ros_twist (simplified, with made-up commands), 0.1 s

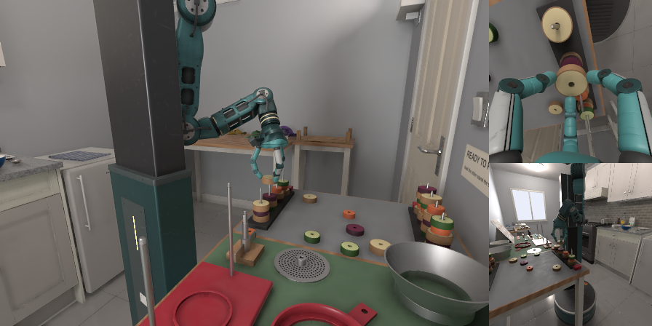R 196 -183 989, 0 0 -100, 54 84 0, 45, tips 0 -32 152, 30 17 153, -22 13 151. Base. Camera -469 -625 1231, 75 62 -25, 64 -77 -2

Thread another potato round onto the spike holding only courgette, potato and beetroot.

twist: {linear: {x: 0.000, y: 0.000, z: 0.000}, angular: {x: 0.00, y: 0.00, z: 0.00}}
gripper: {position: 0.048}
thumb: {thumb_x: 0.000, thumb_y: -0.019, thumb_z: 0.001}
index: {index_x: 0.000, index_y: 0.000, index_z: 0.000}
middle: {middle_x: 0.000, middle_y: 0.000, middle_z: 0.000}
cmd_vel: {linear: {x: 0.000, y: 0.000}, angular: {z: 0.00}}
